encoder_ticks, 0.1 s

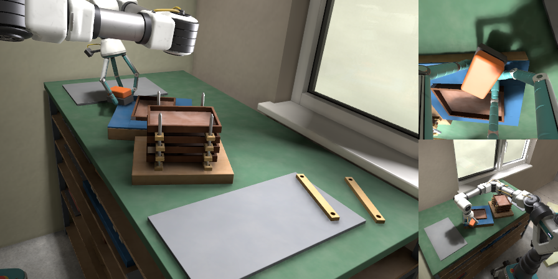R joints 71 69 -66 103 -104 109 -109, 439 -401 856, -18 -22 -96, 76 -65 1, 37, tips 0 -40 199, 6 17 194, -2 17 193. Torso joints 296. Base. Camera -738 -484 1290, 88 -17 -44, -15 -99 8
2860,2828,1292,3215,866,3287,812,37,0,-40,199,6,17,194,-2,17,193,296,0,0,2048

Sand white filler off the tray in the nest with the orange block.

2827,2942,1314,3314,927,3172,741,22,-1,-4,190,-6,0,186,4,-8,187,296,0,0,2048
